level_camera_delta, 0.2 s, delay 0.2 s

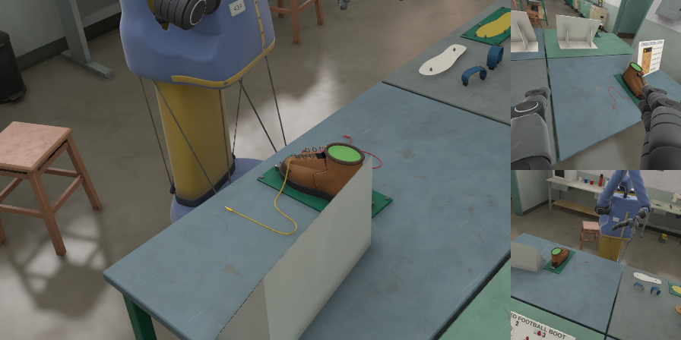R 268 778 1854, 25 48 -84, -93 -13 -35, 152, tips 0 -92 177, 15 90 178, -15 90 178. Base. Camera 1911, -5 59 80, 100 9 0

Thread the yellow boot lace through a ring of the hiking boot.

R501501499500500500500t500500500 B531495397
